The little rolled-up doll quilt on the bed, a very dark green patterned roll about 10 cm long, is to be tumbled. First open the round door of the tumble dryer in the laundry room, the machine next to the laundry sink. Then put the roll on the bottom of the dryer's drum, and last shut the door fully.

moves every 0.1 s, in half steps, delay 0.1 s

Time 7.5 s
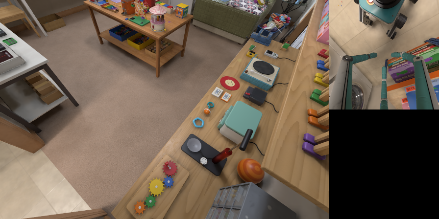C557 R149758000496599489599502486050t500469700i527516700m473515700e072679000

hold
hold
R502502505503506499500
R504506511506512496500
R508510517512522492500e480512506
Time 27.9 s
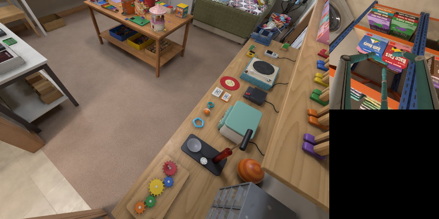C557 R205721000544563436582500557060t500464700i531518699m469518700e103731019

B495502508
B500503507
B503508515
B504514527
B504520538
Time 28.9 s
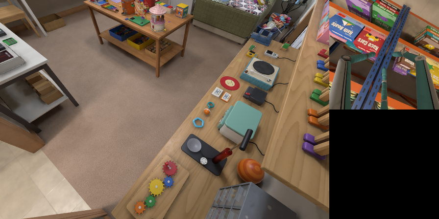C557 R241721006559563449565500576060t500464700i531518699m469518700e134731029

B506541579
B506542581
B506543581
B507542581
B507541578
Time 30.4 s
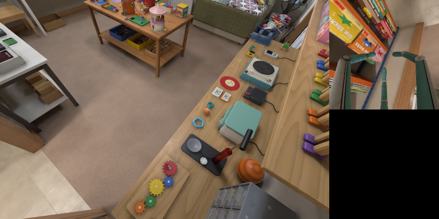C557 R290721129577563495506500600060t500464700i531518699m469518700e189731078

B510507518
B516512529
B521517540
B526520550
B530523558
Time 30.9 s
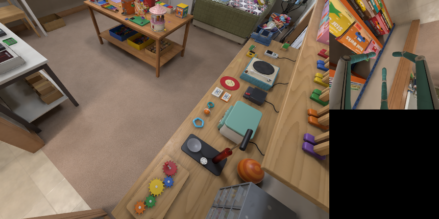C557 R296721146577563503496500600060t500464700i531518699m469518700e203731089

B534526565
B537529572
B539531577
B541532580
B541533581
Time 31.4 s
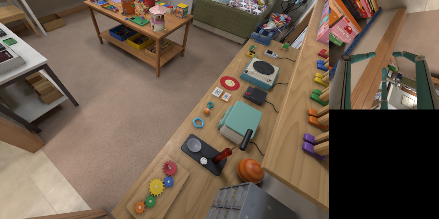C557 R303721198574563523471500596060t500464700i531518699m469518700e229731120

B541533581
B541533580
B540531578
B537530574
B534527568
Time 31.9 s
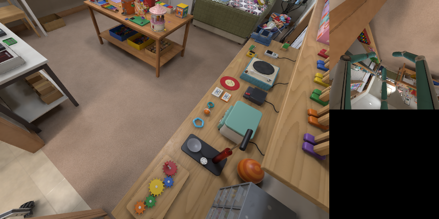C557 R295721256564563543444500583060t500464700i531518699m469518700e246731159

B531524561
B528521553
B523517544
B518513534
B512509523
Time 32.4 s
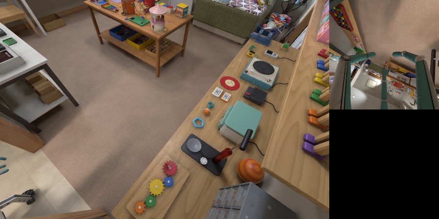C557 R280721293555563555429500570060t500464700i531518699m469518700e252731185

B506505512
B503501504
B505500500
B510500499
B516500500
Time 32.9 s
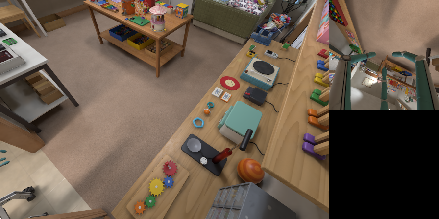C557 R278721299553563557427500568060t500464700i531518699m469518700e253731190

B521500500
B527500500
B532500500
B537500500
B542500500
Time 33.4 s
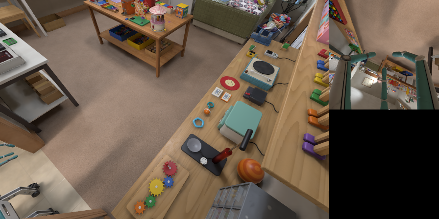C557 R286721310553563557427500568060t500464700i531518699m469518700e262731201

B547500500
B551500501
B554500501
B558500500
B562500500
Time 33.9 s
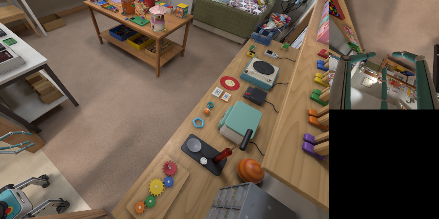C557 R302721331553563557426500568060t500464700i531518699m469518700e279731223

B565500500
B568500500
B570500500
B572500501
B574500501
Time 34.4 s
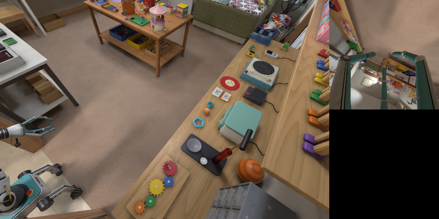C557 R324722359552563557426500568060t500464700i531518699m469518700e301731252

B575500500
B576500500
B576500500
B577500500
B576500500
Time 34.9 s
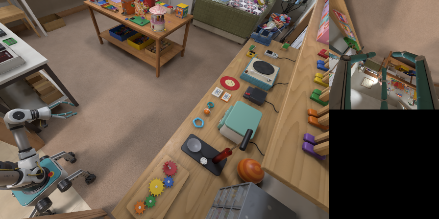C557 R349721391552563557426500568060t500464700i531518699m469518700e326731284

B575500501
B574500501
B572500500
B570500500
B568500500
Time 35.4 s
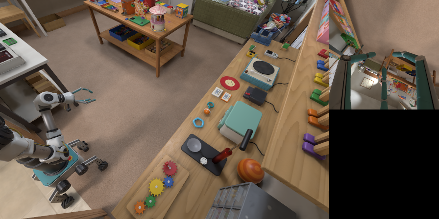C557 R373721422552563557426500568060t500464700i531518699m469518700e350731315

B565500500
B562500500
B558500501
B555500501
B551500500
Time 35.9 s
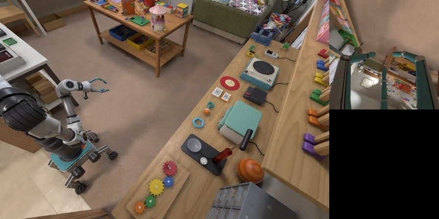C557 R393721449552563557426500567060t500464700i531518699m469518700e370731341

B547500500
B542500500
B537500500
B532500500
B527500500
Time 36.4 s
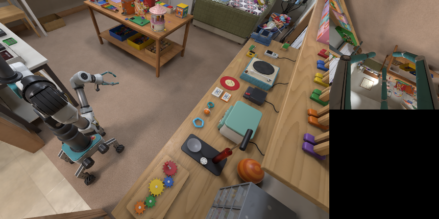C557 R407721467552563557426500567060t500464700i531518699m469518700e383731358

B521500500
B516500500
B511500500
hold
B503500500
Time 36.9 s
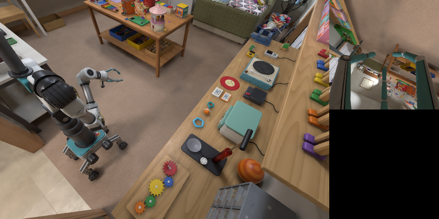C557 R412721474552563557426500567060t500464700i531518699m469518700e388731364

B508499500
B516497500
B524494500
B531492500
B538491500
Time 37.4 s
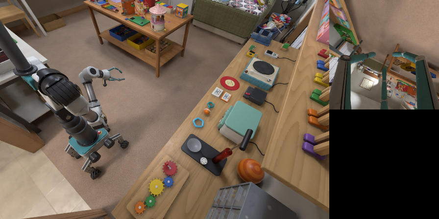C557 R418721479552563557426500567060t500464700i531518699m469518700e395731370

B545490500
B551489500
B556488500
B560487500
B564486500
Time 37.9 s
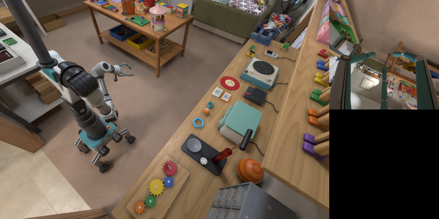C557 R439721496552563557426500567060t500464700i531518699m469518700e417731388

B567485500
B570485500
B571484501
B572484501
B571484500
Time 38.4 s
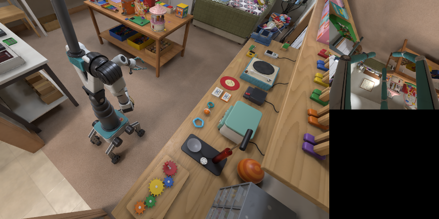C557 R467721520552563557426500567060t500464700i531518699m469518700e446731412

B570484500
B568485500
B566486500
B562486500
B557487500
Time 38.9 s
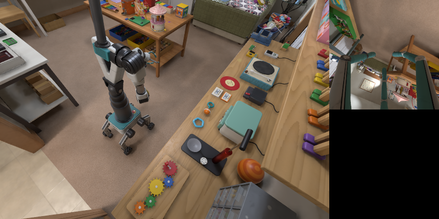C557 R496721544552563557426500567060t500464700i531518699m469518700e473731436

B552488500
B547490500
B540491500
B533493500
B526494500
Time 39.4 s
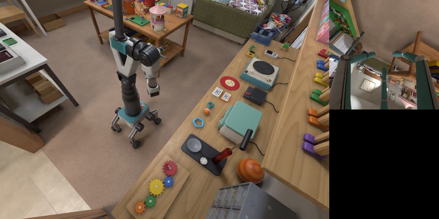C557 R515721561552563557426500567060t500464700i531518699m469518700e492731452

B519496500
B511497500
hold
hold
hold
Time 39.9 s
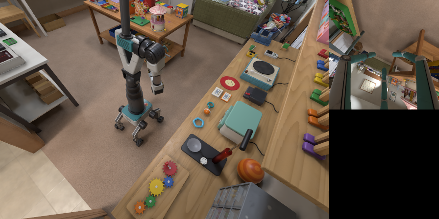C557 R521721565552563557426500567060t500464700i531518699m469518700e496731455

hold
hold
hold
B501500500
B505499500
B512498500
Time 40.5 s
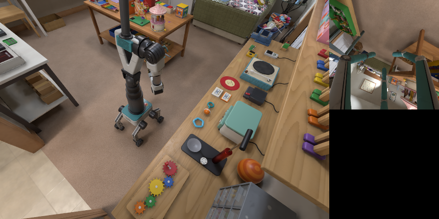C557 R521721566552563557426500567060t500464700i531518699m469518700e497731456

B520497500
B527495500
B534494500
B541493500
B548493500
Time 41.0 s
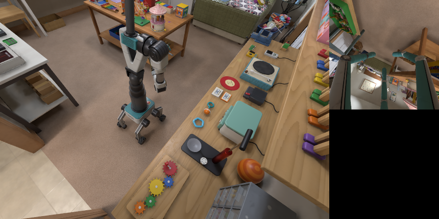C557 R531721575552563557426500567060t500464700i531518699m469518700e508731466

B553492500
B558491501
B562489501
B566489500
B569488500
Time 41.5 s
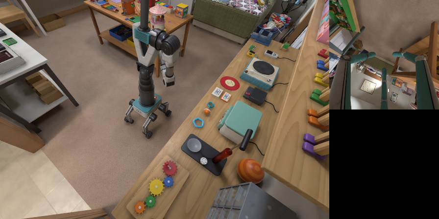C557 R553721596552563557426500567060t500464700i531518699m469518700e531731488

B571488500
B573488501
B573488500
B573488500
B571489500
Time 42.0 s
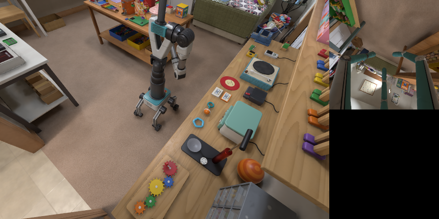C557 R581721622552563557426500567060t500464700i531518699m469518700e560731514

B569489501
B566489501
B563489500
B559490500
B554491500
